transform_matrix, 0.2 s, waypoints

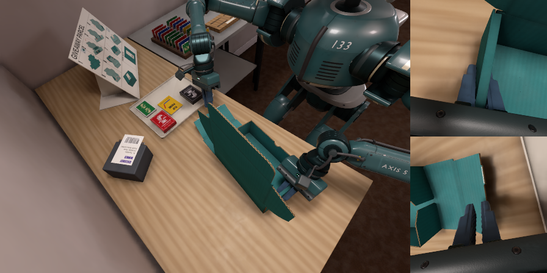R 444 -156 85, 18 30 -94, 3 -95 -30, 9. L 476 232 30, 57 -1 -82, -2 -100 0, 9. Base. Camera 690 276 617, -24 -50 -83, -81 58 -12
right matrix: 0.983 0.028 0.182 0.444 -0.027 -0.955 0.296 -0.156 0.182 -0.296 -0.938 0.085; gripper: 0.009
left matrix: 0.825 -0.024 0.565 0.476 -0.021 -1.000 -0.011 0.232 0.565 -0.003 -0.825 0.030; gripper: 0.009
base: 0.000 0.000 0.000

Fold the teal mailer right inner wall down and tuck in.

right matrix: 0.998 0.012 0.060 0.445 -0.012 -0.925 0.379 -0.190 0.060 -0.379 -0.923 0.034; gripper: 0.000
left matrix: 0.820 -0.018 0.572 0.477 -0.017 -1.000 -0.008 0.232 0.572 -0.003 -0.820 0.028; gripper: 0.007
base: -0.001 0.000 0.000
